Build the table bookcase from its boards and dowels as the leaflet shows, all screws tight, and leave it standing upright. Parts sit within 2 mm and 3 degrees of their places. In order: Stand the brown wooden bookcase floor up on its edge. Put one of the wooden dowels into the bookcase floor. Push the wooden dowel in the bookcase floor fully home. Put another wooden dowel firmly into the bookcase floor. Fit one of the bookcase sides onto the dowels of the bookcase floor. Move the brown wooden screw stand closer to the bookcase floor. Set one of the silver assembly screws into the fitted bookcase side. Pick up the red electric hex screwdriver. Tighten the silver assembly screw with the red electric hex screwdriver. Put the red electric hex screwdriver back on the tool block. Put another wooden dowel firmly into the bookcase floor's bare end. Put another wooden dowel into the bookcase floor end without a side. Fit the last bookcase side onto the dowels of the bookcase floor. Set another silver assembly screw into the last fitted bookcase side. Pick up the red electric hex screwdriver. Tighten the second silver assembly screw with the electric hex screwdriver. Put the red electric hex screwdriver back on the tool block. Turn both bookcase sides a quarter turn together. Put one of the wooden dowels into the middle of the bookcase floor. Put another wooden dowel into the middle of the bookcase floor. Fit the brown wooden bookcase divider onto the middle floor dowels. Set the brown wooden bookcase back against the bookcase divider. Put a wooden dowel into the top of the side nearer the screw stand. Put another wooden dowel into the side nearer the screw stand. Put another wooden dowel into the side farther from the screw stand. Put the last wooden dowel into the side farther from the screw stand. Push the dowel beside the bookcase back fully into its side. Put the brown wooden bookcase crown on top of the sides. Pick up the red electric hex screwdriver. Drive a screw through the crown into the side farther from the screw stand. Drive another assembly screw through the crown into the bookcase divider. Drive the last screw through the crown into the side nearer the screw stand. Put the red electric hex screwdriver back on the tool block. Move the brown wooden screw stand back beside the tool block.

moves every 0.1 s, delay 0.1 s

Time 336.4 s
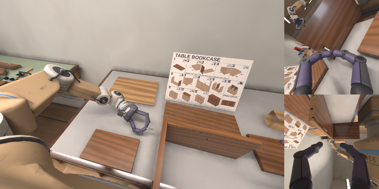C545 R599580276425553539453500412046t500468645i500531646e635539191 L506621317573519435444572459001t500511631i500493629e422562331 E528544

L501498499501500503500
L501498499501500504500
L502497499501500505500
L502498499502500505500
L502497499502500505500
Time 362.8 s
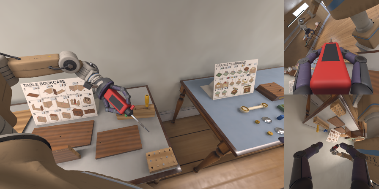C545 R600580278425553539453500412046t500468645i500531646e636546196 L483584318575523438442566453034t500525645i500474646e389547316 E528544

L507508502486487498500
L508510505486487498500
L509510506486486499500
L508510508487487499500
L507510509488488499500
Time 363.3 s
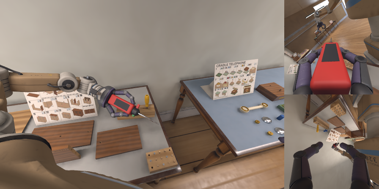C545 R600580278425553539453500412046t500468645i500531646e636546196 L488588321589507454457552426034t500525645i500474646e387553313 E528544

L507508508490491499500
L505505505493493499500
L502502502
hold
hold
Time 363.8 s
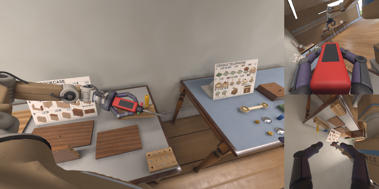C545 R600580278425553539453500412046t500468645i500531646e636546196 L491592324594500465468542415034t500524645i500474646e387556313 E528544

hold
hold
L501499499
L502500500
hold
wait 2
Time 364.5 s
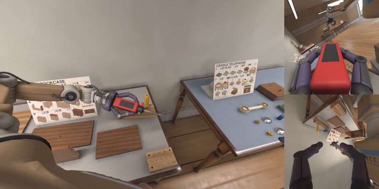C545 R600580278425553539453500412046t500468645i500531646e636546196 L491592325594500465468542415034t500524645i500474646e388557313 E528544

hold
B497504503
B493512508
B488520513
B483528517
B478534522
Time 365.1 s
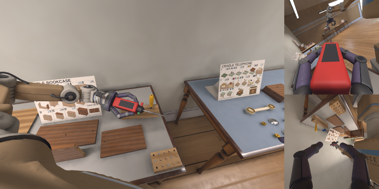C545 R599581278425553539453499412046t500468645i500531646e635546196 L491592325594500465468542415034t500524645i500474646e386557313 E528544

B475540526
B472545529
B470547530
B469548531
B468550532
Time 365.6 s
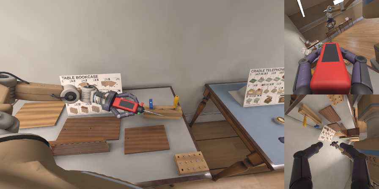C545 R600580278425553539453500412046t500468645i500531646e636546196 L491592324594500465468542415034t500524645i500474646e387557313 E528544

B469549531
B471545529
B473542527
B477536523
B481530520
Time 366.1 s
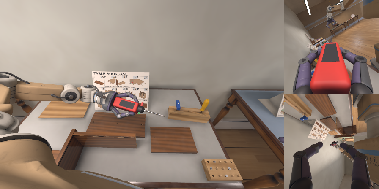C545 R600580278425553539453500412046t500468645i500531646e637546196 L492592325594500465468542415034t500524645i500474646e389557313 E528544

B486522515
B491515509
hold
B498506503
B497512507
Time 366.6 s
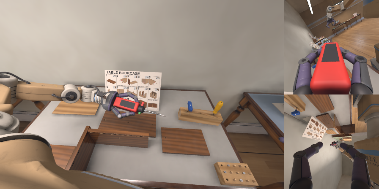C545 R600581278425553539453499412046t500468645i500531646e636546197 L492592325594500465468542415034t500524645i500474646e388557314 E528544

B495521513
B492531518
B489539522
B488545526
B486551530
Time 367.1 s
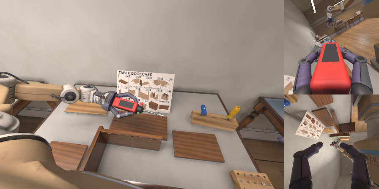C545 R599580278425553539453500412046t500468645i500531646e636546196 L491592325594500465468542415034t500524645i500474646e387557313 E528544

B485555532
B484557533
B484558534
B484556533
B486551530
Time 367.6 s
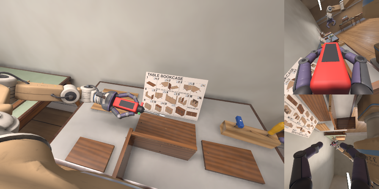C545 R600580278425553539453500412046t500468645i500531646e637546196 L491592324594500465468542415034t500524645i500474646e388557313 E528544

B487548527
B489540523
B491532519
B494522513
B497513507
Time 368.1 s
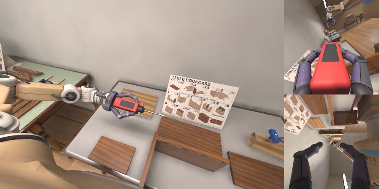C545 R601580278425553539453500412046t500468645i500531646e637546196 L492592325594500465468542415034t500524645i500474646e389557313 E528544

hold
hold
hold
hold
hold
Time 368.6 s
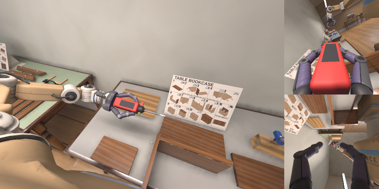C545 R600581278425553539453500412046t500468645i500531646e636546196 L491592325594500465468542415034t500524645i500474646e387557313 E528544

hold
hold
hold
R500500499 L500499499
R499505499e500508503 L499504499e500510499
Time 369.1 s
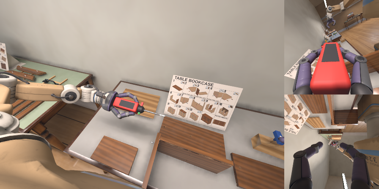C545 R600581278425553539453500412046t500468645i500531646e636546196 L491592325594500465468542415034t500524645i500474646e388557313 E528544

R499511498e500517504 L499511499e499519497
R499518498e500523504 L499518498e499525497
R499523499e500525504 L500523499e501529498
R499526499e500526503 L500525499e501530498
R499521499e500524503 L500520499e500526499
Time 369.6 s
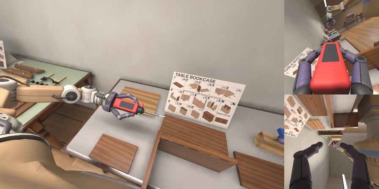C545 R600582278425553539453500412046t500468645i500531646e636548197 L491594325594500465468542415034t500524645i500474646e387561311 E528544

R499520498e500524503 L500519498e500525499
R499521498e500524503 L499520498e500525499
R500519499e500523504 L499519499e500524499
R500520499e500523504 L500519499e501525499
R499518499e500521503 L500517499e500523499
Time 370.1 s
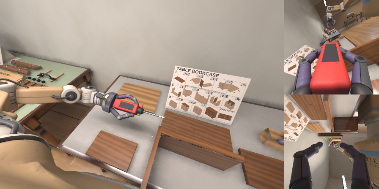C545 R600583277425553539453499412046t500468645i500531646e636550197 L491594324594500465468542415034t500525645i500474646e387562310 E528544

R499518499e500521503 L500517499e500523499
R499518499e500522503 L499519499e500524499
R499518499e500523503 L499518499e500525499
R499515499e501522504 L500514499e499524498
R499509498e500517504 L500508499e499519498
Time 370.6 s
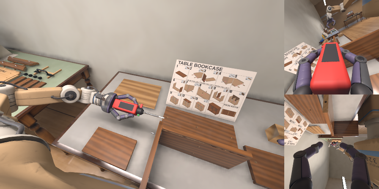C545 R599581277425553539453500412046t500468645i500531646e635550196 L491593323594500465468542415034t500524645i500474646e386564308 E528544

Le500510498
hold
hold
hold
hold
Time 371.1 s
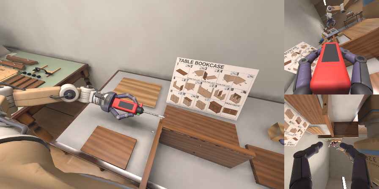C545 R599581276425553539453500412046t500468645i500531646e635550197 L491592323594500465468542415034t500524645i500474646e386565307 E528544

R502509500500499500500t500501500i500498500 L491500502501499502500
R505521500500498500500t500508499i500487498e499501505 L481503506501498503500
R507533501500497500500t500503500i500494499e499498507 L473512510502498504500
R510541501501497500500t500500501i500502501e500500511 L469522512502499503500
R511547502501497499500i500507501e499506518 L471531510501499503500
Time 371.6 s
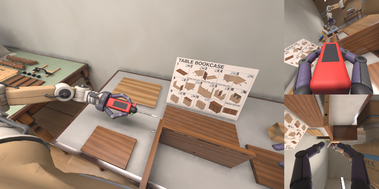C545 R602594277423552536457499410036t500472645i500524646e635550200 L480598328594505467468542415034t500524645i500474646e383561306 E528544

R511548502500497499500e498507524 L478537508501499503500
R511547501500497499500t500499500e497507528 L484540505501499502500
R512546501500497499500 L488542504501499502500
R510543501500497499500 L493540501
R508538501500498499500 L497535500501500502500
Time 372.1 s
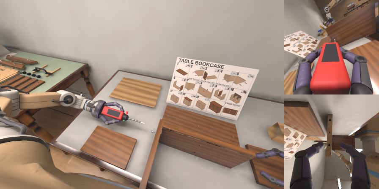C545 R608619278421552531463500407044t500470646i500530646e632555216 L472620331595508469469542415034t500524645i500474646e389569308 E528544

R503529502500498499500 L505523497
R498520503 L512513494
R493511503 L514505493
R490503503 L511500494
R493499501 L506498497
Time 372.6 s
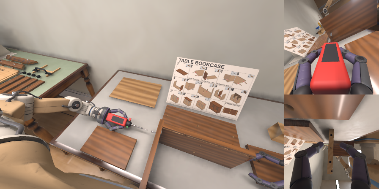C545 R607629280420553530465500406044t500470646i500530646e629560223 L476628329595510469468542415034t500524645i500474646e393574309 E528544

hold
L500498499
hold
hold
hold
L500498499
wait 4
R499499498
hold
hold
hold
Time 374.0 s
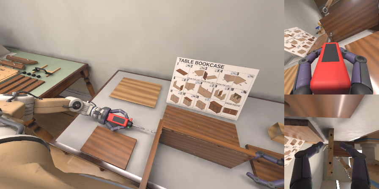C545 R606629280421553530465500406044t500470646i500530646e629560222 L477628329595510469468542415034t500524645i500474646e393574309 E528544

R490499502
R480499506
R473498508
R470498510
R471498510
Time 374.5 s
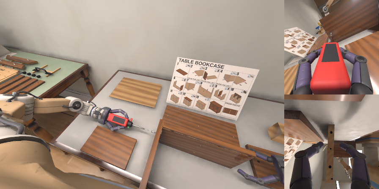C545 R596629284421553530465500406044t500470646i500530646e629564218 L477628329595510469468542415034t500524645i500474646e393574309 E528544

R474498509 L500498499500499500500
R478498507
R480499506
R483499505
R486498504
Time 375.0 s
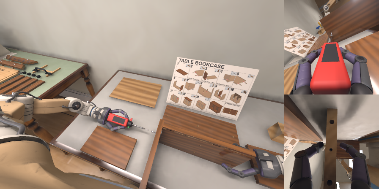C545 R584629289421553530465500406044t500470646i500530646e628568217 L477628329595510470469542415034t500524645i500474646e393574309 E528544

R490498503
R493499501
hold
hold
hold
Rt500505500i500495500
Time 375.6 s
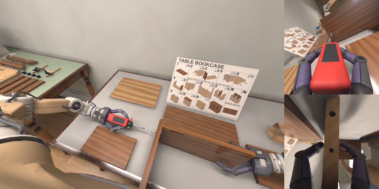C545 R581629290420553530465500406044t500470646i500530646e628569217 L477628329595510470469542415034t500524645i500474646e393574309 E528544

hold
Rt500505500
Rt500505500i500495500
Rt500505500i500495500
Rt500505500
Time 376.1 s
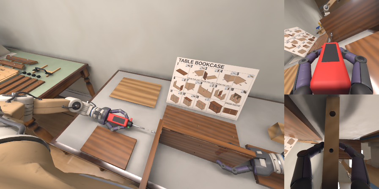C545 R581629290420553530465500406029t500477646i500523646e628569217 L477628329595510470469542415034t500524645i500474646e393574309 E528544

Rt500505500i500496500
Rt500505500i500496500
Rt500505500i500496500
Rt500501500i500496500
Rt500499500i500496500
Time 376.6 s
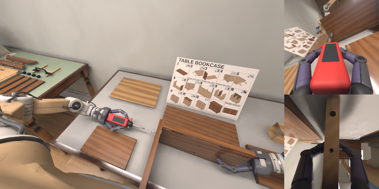C545 R581629290420553530465500406018t500483646i500518646e628569217 L477628329595510470469542415034t500524645i500474646e393574309 E528544

Ri500496500
Ri500496500
Ri500495500
Rt500502499i500499499
Rt500518493i500478489
Rt500532483i500459472
R499499499500500499500t500539473i500450456
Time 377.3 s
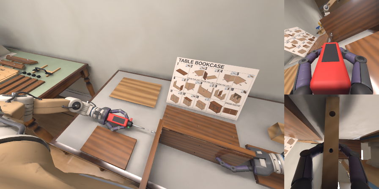C545 R581629290420553530465500406013t500484646i500513646e628569217 L477628329595510470469542415034t500524645i500474646e393574309 E528544

Rt500538474i500451457
Rt500538474i500450457
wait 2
L502498498500501499500
L504499497499502498500
L505500497499503497500
L504499498500502497500
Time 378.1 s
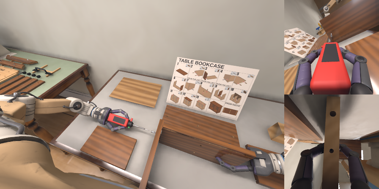C545 R581629290420553530465500406011t500485645i500512645e628569217 L478628328594507468468542415034t500524645i500474646e395576310 E528544

L503499498500501498500
L502498498
hold
hold
hold
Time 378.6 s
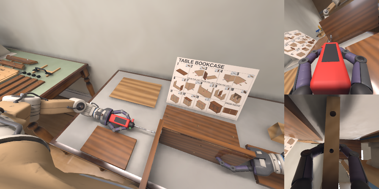C545 R581629290420553530465500406011t500485645i500512645e628569217 L479628328594505466468543415034t500524645i500474646e396577310 E528544

hold
hold
L499498499
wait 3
L501498498
L504498497
L506498496
L507498496
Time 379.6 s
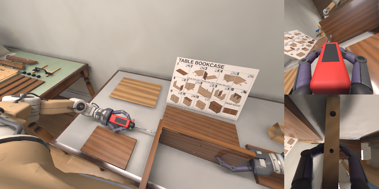C545 R581629290420553530465500406011t500485645i500512645e628569217 L480628327594505467468543415034t500524645i500474646e396577310 E528544

L507498496500501500500
L507498496
hold
L506497496
L507497496
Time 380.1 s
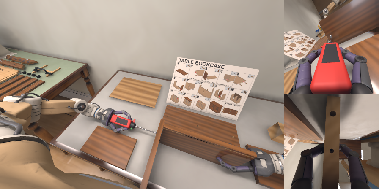C545 R582629289421553530464500407011t500485645i500512645e628569217 L481628327594505466467542416034t500524645i500474645e397577310 E528544

hold
L507498495
hold
L507497495
hold
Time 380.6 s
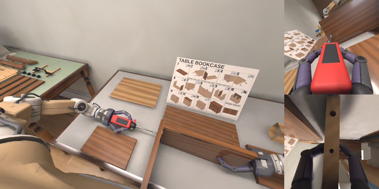C545 R582629289421553530464500407011t500485645i500512645e628569217 L482628327594505466468542415034t500524645i500474645e397577310 E528544

hold
L507498495
L507498496
L506497496
hold
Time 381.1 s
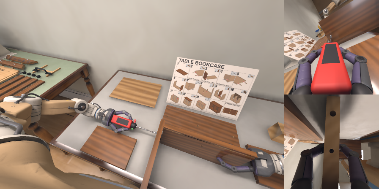C545 R582629289421553530464500407011t500485645i500512645e628569217 L482628327594505466467542415034t500525645i500474645e397578310 E528544

L507497495
hold
hold
L506497496
L506497496
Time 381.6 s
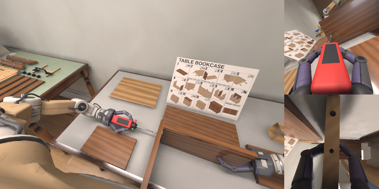C545 R582629289421553530464500407011t500485645i500512645e628569217 L483628327594505466467542415034t500525645i500474645e397578310 E528544

L507497495
hold
hold
L506497496
L506496496
